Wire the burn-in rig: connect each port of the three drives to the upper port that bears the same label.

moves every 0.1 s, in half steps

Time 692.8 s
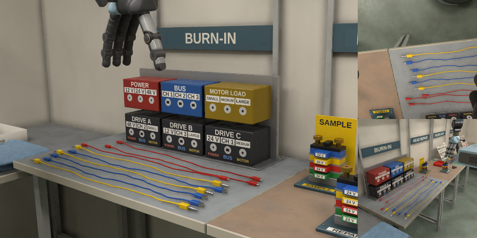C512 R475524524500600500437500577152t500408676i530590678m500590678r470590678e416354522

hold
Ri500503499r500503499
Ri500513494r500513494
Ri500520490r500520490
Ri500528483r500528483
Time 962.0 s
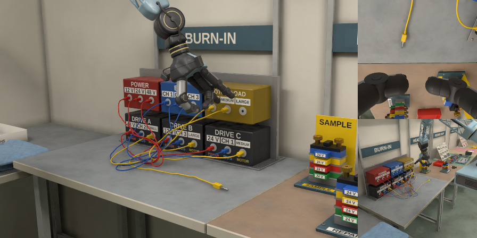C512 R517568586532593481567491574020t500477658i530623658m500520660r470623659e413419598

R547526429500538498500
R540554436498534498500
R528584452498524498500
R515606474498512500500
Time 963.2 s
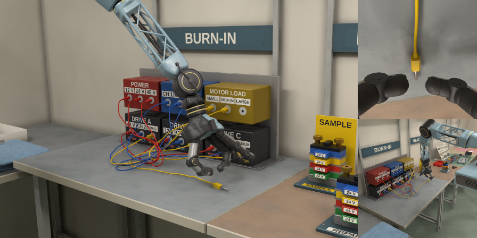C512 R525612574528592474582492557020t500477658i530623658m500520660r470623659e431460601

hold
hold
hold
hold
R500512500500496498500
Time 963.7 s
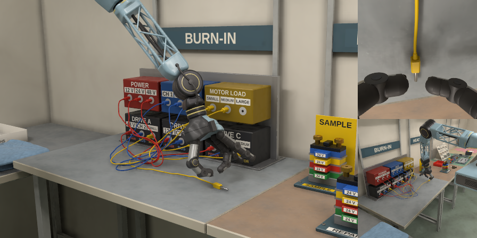C512 R525613574528592474582492557020t500477658i530623658m500520660r470623659e431461601

R500524500500492498500
R498536500500492500500
R500538500500494500500
R500534500500496500500
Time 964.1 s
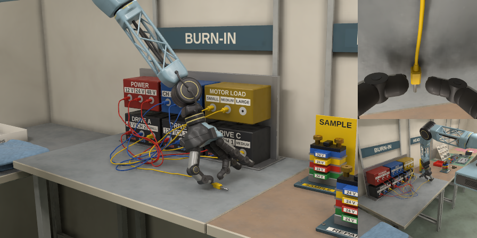C512 R525620574529592475579491561020t500477658i530623658m500520660r470623659e433465600

R500524500
R500512498
R500506498
hold
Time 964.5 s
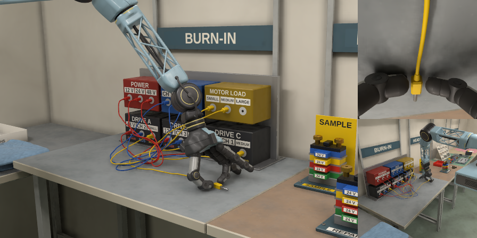C512 R525622574530592475578491562019t500478657i530623658m500520660r470623659e433467600

Rt500500501
Rt500501501i500501499m500498500r500502498
Rt500504501m500495500
hold
Rt500504500m500495500
Rt500500501m500499500
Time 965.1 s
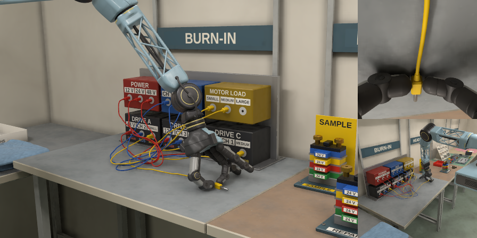C512 R525623574530592475578491562011t500481657i530623659m500516660r470622659e433467600

Rt500504497i500500499m500490494r500501499
Rt500511493i500497503m500479487r500497502
Rt500517490i500494505m500472481r500494505
Rt500516491i500493506m500474483r500492506
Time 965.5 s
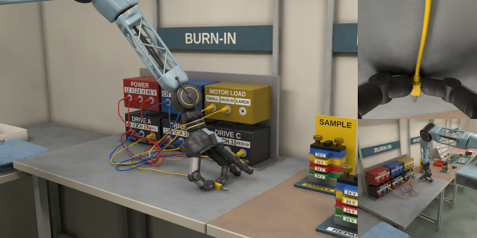C512 R525623574530592476578491562008t500482656i530619662m500513658r470616664e433467600

Rt500517491i500491507m500473483r500494504
Rt500515492i500491507m500476485r500496503
Rt500517490i500492506m500473482r500499501
hold
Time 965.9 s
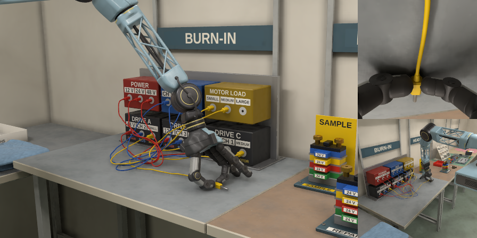C512 R525623574530592476578490562007t500483657i530616665m500513659r470607671e434467599

Ri500507494r500507495
Ri500513488r500508494
R498502498r500508494
Ri500511489r500508493
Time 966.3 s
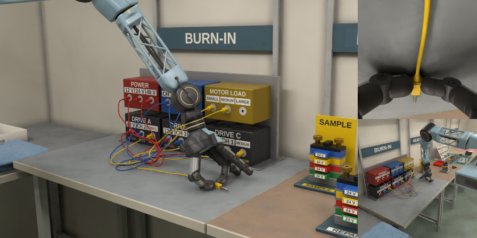C512 R525623574530592476578491562007t500483657i530620661m500514659r470614666e434467599

Ri500505496r500510492
Ri500502498r500509492
hold
hold
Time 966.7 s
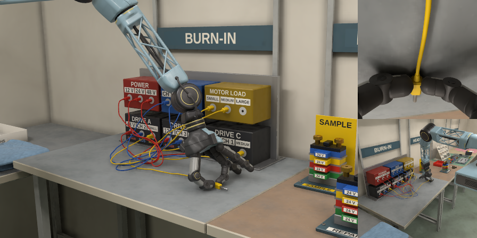C512 R525623574530592476578491562007t500483657i530625657m500514659r470625657e433467600

hold
hold
R500478500
R500454500
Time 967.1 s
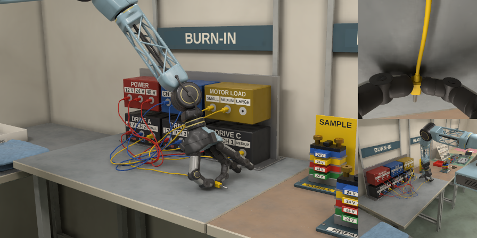C512 R525620574530592476578491562007t500483657i530625657m500513659r470626656e433466600

R500424500
R500408498
R500394498
R500386500
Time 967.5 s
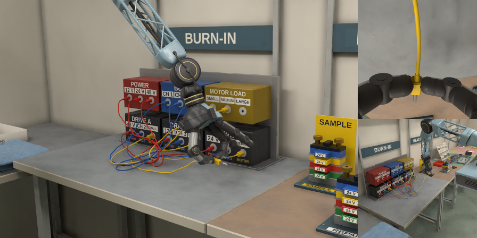C512 R525601574530592476578491562007t500483657i530625657m500513659r470626656e430451599

R500382502500498500500e467412496
R501384504500494502500
R503390510498484502500
R506398513498476500500
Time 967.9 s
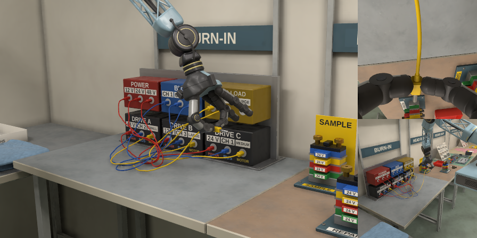C512 R525580575531592478574491566007t500483657i530625657m500513659r470626656e424432596

R507424519498468500500
R507452521500462500500
R509476523500460502500
R509484523500460500500
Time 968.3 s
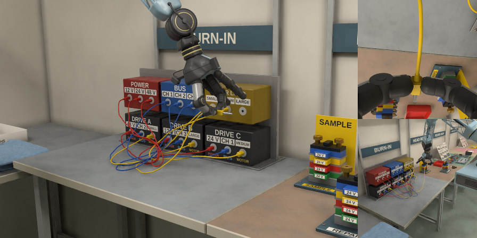C512 R527568580536592487552492585007t500483657i530625657m500513659r470626656e423420587

R508488525500460500500
R505490523500460500500
R509492521500460500500
R509496521500460500500
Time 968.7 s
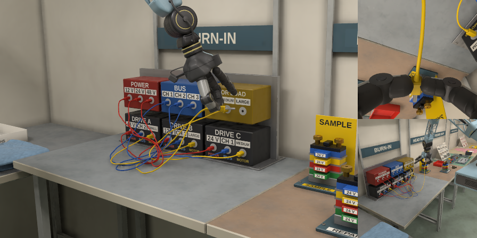C512 R529566585538592497526492596007t500483657i530625657m500513659r470626656e426415577

R509498523500462500500
R510496525500462500500
R509498523502460500500
R509498521502460502500
